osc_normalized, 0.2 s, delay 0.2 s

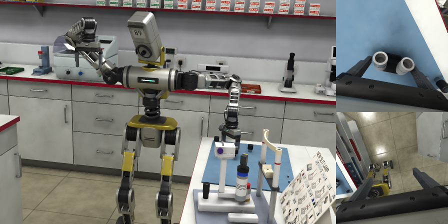R 301 -269 483, 0 0 -100, 0 -100 0, 110. L 140 473 50, 0 0 -100, -78 -62 0, 106. Base. Camera 2252 458 846, -95 -15 -28, -17 98 4

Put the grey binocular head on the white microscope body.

[0.000, 0.000, 0.000, 0.000, 0.000, 0.000, -1.00, 0.000, 0.000, 0.000, 0.000, 0.000, 0.000, -0.94, 0.000, 0.000, 0.000]
